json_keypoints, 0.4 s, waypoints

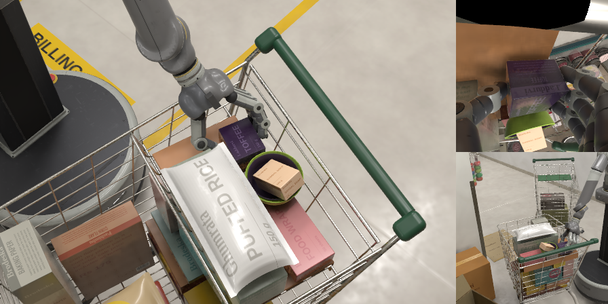R 718 135 924, 60 11 -79, 19 94 27, 69, tips 0 -47 176, 30 45 178, 0 45 178, -30 44 178. Camera 1172 -383 2085, -34 36 -87, 74 68 0
{"arm": {"points": [645.9, 122.4, 1019.1, 709.2, 93.3, 911.7, 726.6, 177.3, 936.2], "thumb": [0.0, -47.1, 175.8], "index": [30.3, 45.3, 177.9], "middle": [0.0, 45.4, 178.1], "ring": [-30.3, 44.3, 178.1]}}

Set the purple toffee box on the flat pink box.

{"arm": {"points": [644.3, 131.4, 1097.2, 708.8, 108.0, 991.9, 724.7, 177.6, 1012.4], "thumb": [0.0, -36.7, 174.7], "index": [30.3, 40.1, 177.7], "middle": [0.0, 40.3, 177.5], "ring": [-30.3, 40.1, 177.4]}}
